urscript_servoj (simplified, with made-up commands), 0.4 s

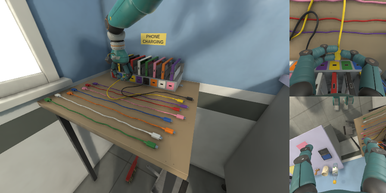R joints 117 52 -54 97 120 -115 -8, 361 -92 446, 0 0 -100, 0 100 0, 126, tips 0 -75 146, 12 74 147, -12 74 147. L joints 97 10 120 88 -82 -73 -153, 444 510 48, 5 6 -100, -31 95 4, 8, tips 0 14 129, 12 -7 130, -12 -13 130. Torso joints 477. Base. Head 46 31. Camera 171 65 254, 60 62 -52, 72 -70 0
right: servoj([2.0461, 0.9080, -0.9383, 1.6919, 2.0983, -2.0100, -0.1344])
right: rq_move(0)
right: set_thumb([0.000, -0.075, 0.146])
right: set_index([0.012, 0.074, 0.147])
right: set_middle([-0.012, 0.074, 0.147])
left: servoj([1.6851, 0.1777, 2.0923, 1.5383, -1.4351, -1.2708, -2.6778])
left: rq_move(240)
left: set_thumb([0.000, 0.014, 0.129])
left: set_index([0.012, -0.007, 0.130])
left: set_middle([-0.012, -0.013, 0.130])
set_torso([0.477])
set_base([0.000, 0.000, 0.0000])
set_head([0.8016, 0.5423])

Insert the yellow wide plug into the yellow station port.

right: servoj([2.0479, 0.9079, -0.9379, 1.6917, 2.0993, -2.0112, -0.1334])
left: servoj([1.6356, 0.2654, 2.1343, 1.3564, -1.4199, -1.2945, -2.5795])
left: rq_move(255)
left: set_thumb([0.000, 0.002, 0.121])
left: set_index([0.012, 0.002, 0.124])
left: set_middle([-0.012, -0.003, 0.125])
set_base([0.000, 0.000, -0.0002])
set_head([0.7992, 0.5408])
